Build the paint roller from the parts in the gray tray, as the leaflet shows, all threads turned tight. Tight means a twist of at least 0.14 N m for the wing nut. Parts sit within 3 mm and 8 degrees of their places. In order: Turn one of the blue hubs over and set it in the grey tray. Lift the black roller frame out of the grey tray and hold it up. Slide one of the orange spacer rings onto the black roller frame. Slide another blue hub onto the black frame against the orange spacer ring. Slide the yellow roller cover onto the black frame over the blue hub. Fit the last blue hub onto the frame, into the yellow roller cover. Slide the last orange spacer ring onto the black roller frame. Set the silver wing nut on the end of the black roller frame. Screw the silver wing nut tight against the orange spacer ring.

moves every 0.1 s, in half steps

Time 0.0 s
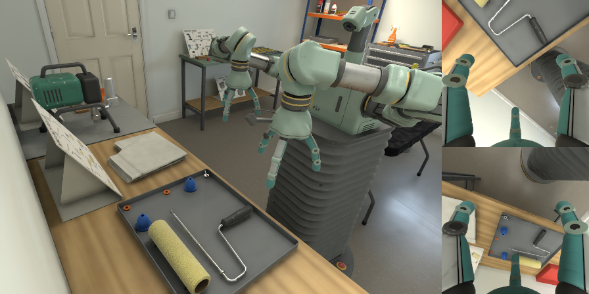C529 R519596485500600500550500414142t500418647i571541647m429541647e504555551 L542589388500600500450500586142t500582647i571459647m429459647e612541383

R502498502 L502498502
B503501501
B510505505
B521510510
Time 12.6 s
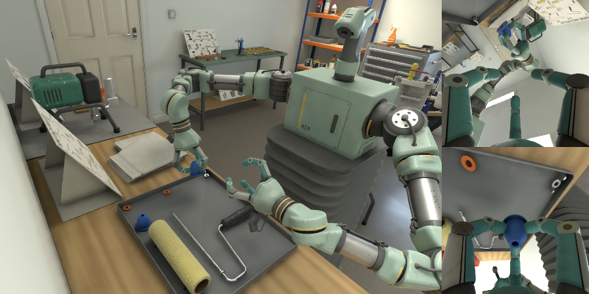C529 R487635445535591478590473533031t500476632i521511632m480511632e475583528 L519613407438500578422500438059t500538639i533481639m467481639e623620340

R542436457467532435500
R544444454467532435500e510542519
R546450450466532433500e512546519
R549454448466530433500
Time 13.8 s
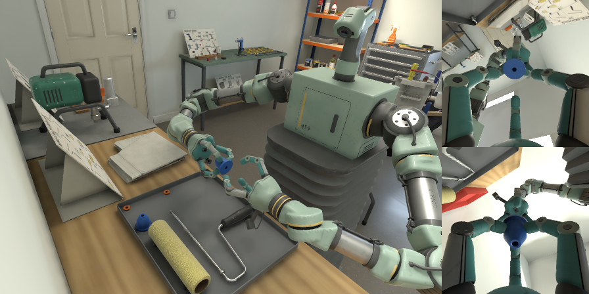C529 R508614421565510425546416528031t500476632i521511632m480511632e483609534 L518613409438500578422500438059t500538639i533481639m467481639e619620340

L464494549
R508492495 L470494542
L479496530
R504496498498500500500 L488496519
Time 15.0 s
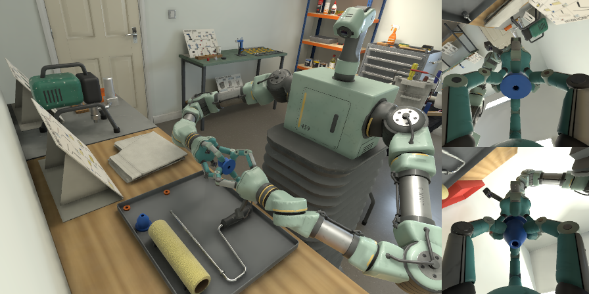C529 R510612418562500421539413531031t500476632i521511632m479511632e485612534 L511612418438500578422500438048t500533633i527484633m473484633e610619342

Lt500497499i500500499m500500499
Lt500500501i499501499m501501499
Lt500499501i495503498m505503498
Lt500497500i492505497m508504497
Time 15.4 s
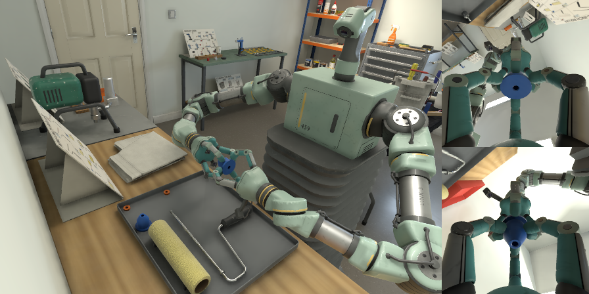C529 R510612418562500421539413531031t500476632i520511631m479511632e485612534 L511612418438500578422500438046t500533634i526485633m474485633e610619342

Lt500495498i491505496m509505496
hold
Lm508504497
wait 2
Rt500502499i497498498m503498498
Rt500501500i499500500m501500500
Rt500499500i501501500m499501500
Rt500497500i502502500m498501500
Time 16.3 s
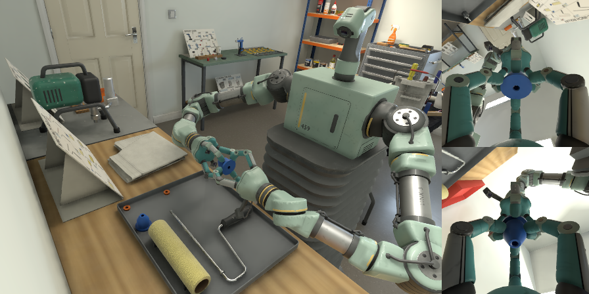C529 R510612418562500421539413531033t500474632i521512632m478511633e485612534 L511612418438500578422500438044t500532634i525486632m475486632e610619342

Rt500496500i503502500m497502500
Rt500493501i506504501m493504501
Rt500495501m494504501
Rt500497501i504503501m496503501
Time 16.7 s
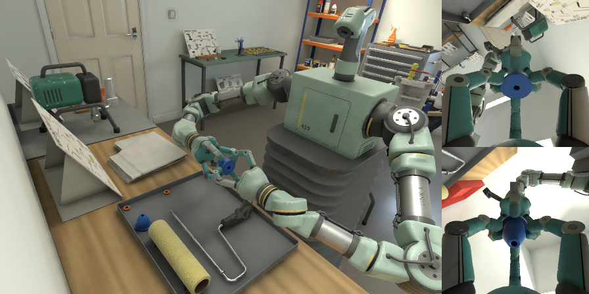C529 R510612418562500421539413531044t500469633i525514632m474514633e485612534 L511612418438500578422500438044t500532634i525486632m475486632e610619342

Ri502501501
hold
R497498508 Lt500495498i493503497m507503497
R490498517
R471498532502500502500
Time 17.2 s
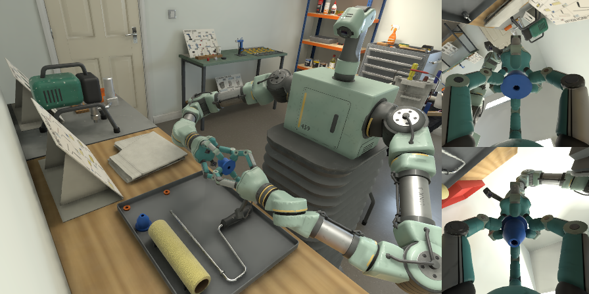C529 R510612419562500421539413531049t500467633i528516633m471516634e485612535 L511612418438500578422500438044t500532634i525486632m475486632e610619342

R450500544505498508500 L502498502
R424504544515496517500t500505499i496498499m505498499 L499500506494502497500
R403510532526492530500 L497506512485502491500
R386516514534488543500 L492512519469504481500
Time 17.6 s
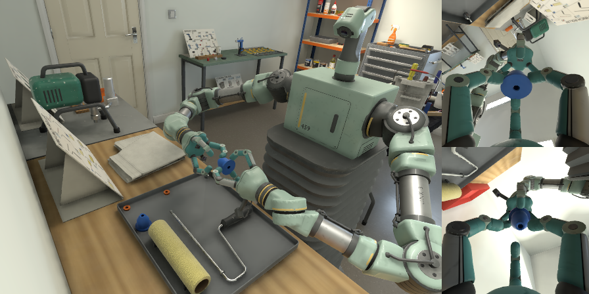C529 R500613425563508423545415527043t500471633i526515633m474515633e484606538 L510613419439503579421500438044t500532634i525486632m475486632e609617341

R374520499542486552500i495497500m505497500 L488520527456504472500e429344462
R368522491545484558500m505497500 L483524531445506465500e404300474
R367522487549484560500t500504500i496498500 L481528535437506461500e388278498
R367522487551484561500i499499499m502499499 L481530535433504458500
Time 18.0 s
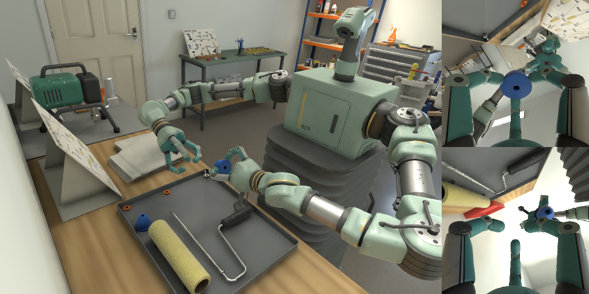C529 R483617425563537432563424516035t500472632i521512633m479512633e477595527 L508616423443527577419498441044t500532634i525486632m475486632e597591336

R369522485551484561500t500505498i496498497m504498497 L481532535431504456500
R369524485551484563500t500499500i499499500m501499500 L481534535431504456500
R371524485551484563500t500500499i497498499m503498499 L479534534431504456500
R379530484551484563500t500501501i501501501m498501501 L481532538431504456500e380370630
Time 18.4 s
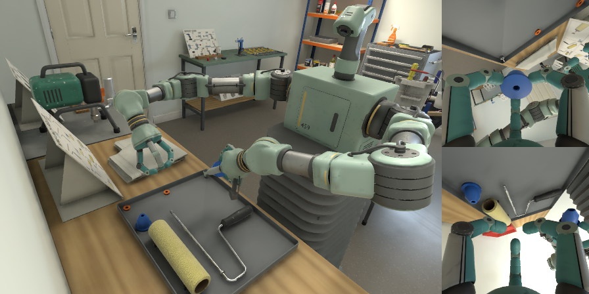C529 R459623423548574454585447503029t500475632i519511632m482510632e472582508 L505624429458567561416496445044t500532634i525486632m475486632e578562347

R395540485549484562500i501501501 L478532540431504458500e383392649
R419560487549484562500t500501501 L480534542431504458500e388414663
R449584492549482562500 L480534542433506458500e393442674
R474596494545482558500 L483536539435506458500
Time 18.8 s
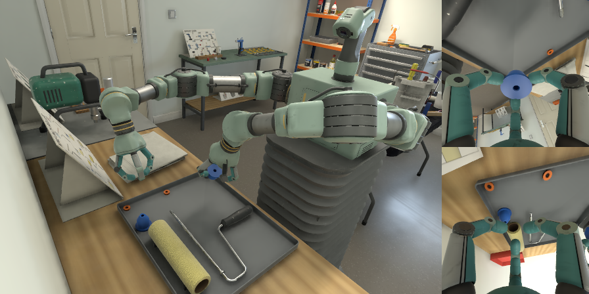C529 R444632422524595479597476501029t500477633i519511632m480511632e473574491 L502630434477592532414496449044t500532634i525486632m475486632e561546370

R494596496540484552500 L487540531439506461500
R502576496529490539500 L492548523449504468500
R506550497518494526500 L497554514462504477500e447540600
L501560508475502484500e461562555
